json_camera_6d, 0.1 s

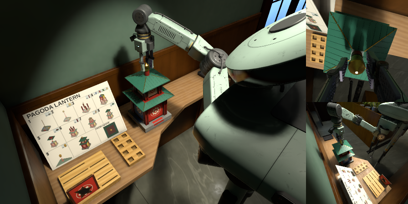R -34 -180 1020, 4 76 65, 65 -52 56, 37. Base. Camera 889, -4 -75 -66
{"arm": {"position": [-0.034, -0.180, 1.020], "rotation": [-0.757, -0.402, 0.515, 0.652, -0.516, 0.556], "gripper": 0.037}, "base": [0.000, 0.000, 0.000]}

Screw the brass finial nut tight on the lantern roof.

{"arm": {"position": [-0.034, -0.180, 1.020], "rotation": [-0.749, -0.409, 0.521, 0.661, -0.512, 0.549], "gripper": 0.017}, "base": [0.000, 0.000, 0.000]}
